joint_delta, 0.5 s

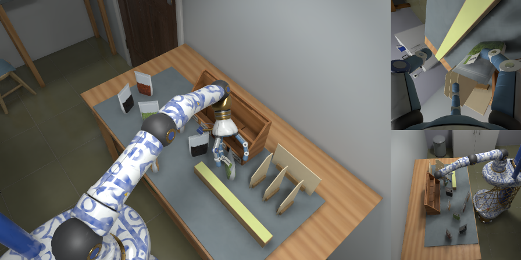R joints -17 74 -12 39 -19 97 5, 600 3 146, -35 -59 -73, 90 1 -44, 102, tips 0 -59 147, 51 30 147, -52 30 147. Torso joints 565. Base. Camera 117 -352 1078, 41 45 -79, 74 -67 0

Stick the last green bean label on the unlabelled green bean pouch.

R517551498399497542477499t500500500i500500499m500501500 B500500500
